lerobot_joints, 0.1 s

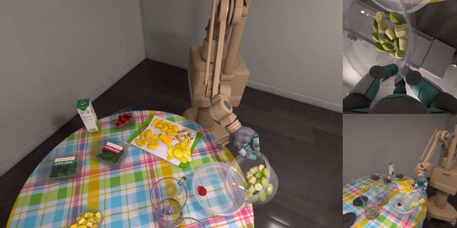R joints -82 57 146 53 58 -161, -17 724 228, -59 62 -51, -70 -71 -5, 0, tips 0 -15 118, 7 4 118, -7 4 119. Torso joints 104. Camera 314 1136 876, -1 -70 -71, -100 1 0
{"j1.pos": -82.1, "j2.pos": 57.0, "j3.pos": 145.9, "j4.pos": 52.6, "j5.pos": 57.7, "j6.pos": -161.3, "grip.pos": 0, "thumb_x.pos": 0.0, "thumb_y.pos": -14.6, "thumb_z.pos": 118.2, "index_x.pos": 7.1, "index_y.pos": 4.1, "index_z.pos": 118.4, "middle_x.pos": -7.4, "middle_y.pos": 4.3, "middle_z.pos": 118.6, "t1.pos": 104.5}

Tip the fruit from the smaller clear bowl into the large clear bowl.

{"j1.pos": -81.2, "j2.pos": 60.6, "j3.pos": 147.6, "j4.pos": 60.9, "j5.pos": 56.8, "j6.pos": -160.6, "grip.pos": 0, "thumb_x.pos": 0.0, "thumb_y.pos": 0.2, "thumb_z.pos": 106.6, "index_x.pos": -12.2, "index_y.pos": -7.1, "index_z.pos": 98.2, "middle_x.pos": 12.1, "middle_y.pos": -7.4, "middle_z.pos": 98.9, "t1.pos": 104.5}
